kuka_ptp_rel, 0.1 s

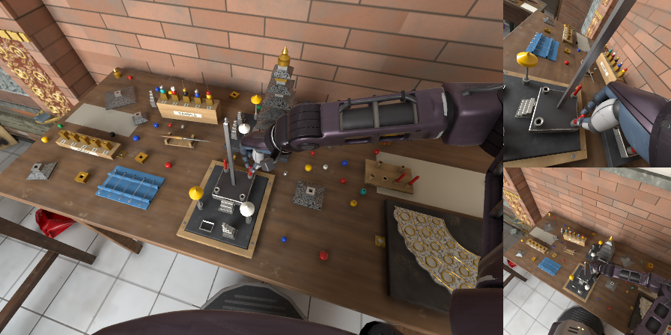R joints 96 31 -111 118 62 -39 54, 423 45 881, -13 10 -99, 64 76 -1, 0, tips 13 29 105, 13 47 106, 5 36 60, -8 34 53, -18 33 48. Torso joints 613. Base. Head 7 56. Camera 122 6 1322, 56 6 -83, 11 -99 0

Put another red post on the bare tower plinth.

GRIP(4.8)
SET_thumb({thumb_x 0.0, thumb_y -2.2, thumb_z 0.1})
SET_index({index_x -0.6, index_y 2.4, index_z 0.1})
